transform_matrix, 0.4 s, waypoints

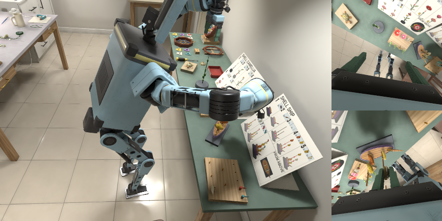R 444 -344 209, -24 34 -91, -84 -55 1, 15. L 504 81 443, 0 0 -100, 0 -100 0, 110. Base. Camera -170 -936 890, 30 69 -66, 94 -33 8
right matrix: 0.495 -0.835 -0.240 0.444 -0.761 -0.550 0.344 -0.344 -0.419 0.013 -0.908 0.209; gripper: 0.015
left matrix: 1.000 0.001 0.002 0.504 0.001 -1.000 -0.002 0.081 0.002 0.002 -1.000 0.443; gripper: 0.110
base: 0.000 0.000 0.000

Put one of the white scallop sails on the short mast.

right matrix: 0.567 -0.779 -0.268 0.447 -0.705 -0.628 0.330 -0.326 -0.425 0.002 -0.905 0.190; gripper: 0.012
left matrix: 1.000 0.001 0.002 0.504 0.001 -1.000 -0.003 0.081 0.002 0.003 -1.000 0.443
